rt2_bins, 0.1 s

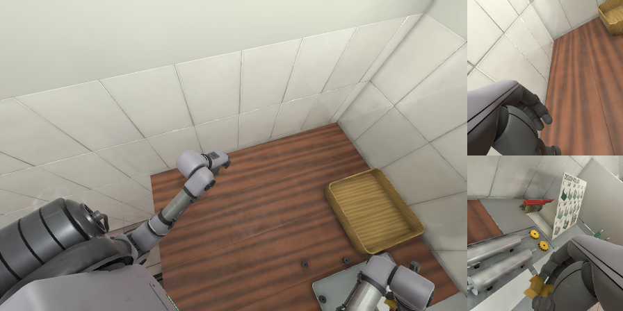R 455 -456 174, 0 0 -100, -13 -99 0, 18, tips 15 31 124, 22 63 125, 5 64 125, -12 58 121, -31 59 110. L 390 292 217, 0 0 -100, -100 0 0, 31, tips 15 -24 125, 23 -70 126, 5 -70 125, -13 -70 121, -33 -71 109. Base. Head 43 63. Camera 206 44 939, 33 31 -89, 68 -73 0

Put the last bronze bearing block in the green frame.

0 128 128 128 128 128 128 246 128 128 128 128 128 128 128 128 128 128 128 128 128 128 128 128 128 128 128 128 128 173 128 128 128 128 128 128 128 128 128 128 128 128 128 128 128 128 114 123 128 128
